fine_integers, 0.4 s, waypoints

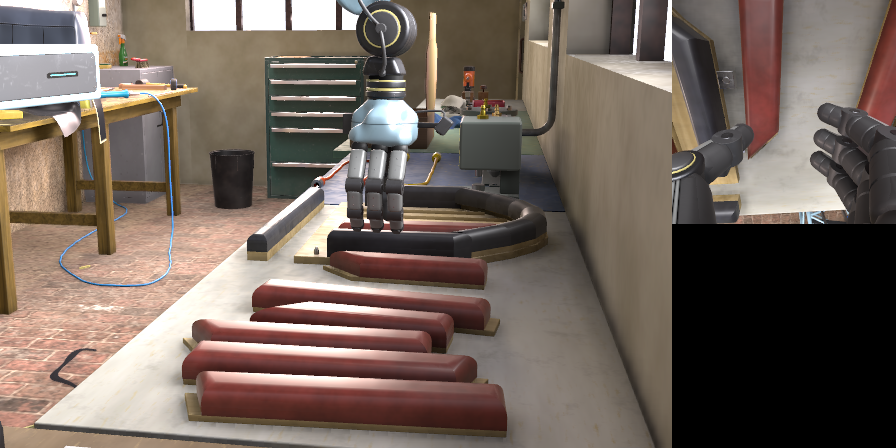R 558 407 116, 0 -4 -100, 14 -99 3, 66, tips 0 -46 176, 30 44 178, 0 43 178, -30 43 178. Camera 1007 -845 394, -38 90 -22, 92 39 0
55846,40656,11593,30987,2174,-52,6568,0,-4558,17606,3034,4363,17757,0,4341,17752,-3034,4318,17780

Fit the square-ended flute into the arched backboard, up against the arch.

57969,24777,9292,31062,1354,9,6589,0,-4549,17616,3034,4366,17728,0,4312,17753,-3034,4283,17777
